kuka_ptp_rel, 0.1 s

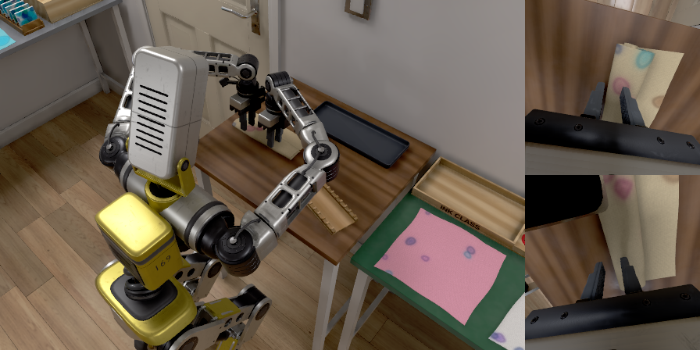R joints 100 4 -88 70 104 -98 -23, 453 36 43, -9 1 -100, 100 1 -9, 26. L joints 114 35 -107 92 114 -89 -36, 453 153 43, -9 -1 -100, 100 0 -9, 26. Torso joints 228. Base. Camera -275 -635 1004, 47 47 -75, 68 -73 -3

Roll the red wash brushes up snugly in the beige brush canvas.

R: PTP_REL {A1 0.00, A2 0.04, A3 0.02, A4 0.17, A5 0.00, A6 0.02, A7 0.13}
L: PTP_REL {A1 -0.03, A2 0.01, A3 0.13, A4 -0.05, A5 0.30, A6 -0.23, A7 -0.02}
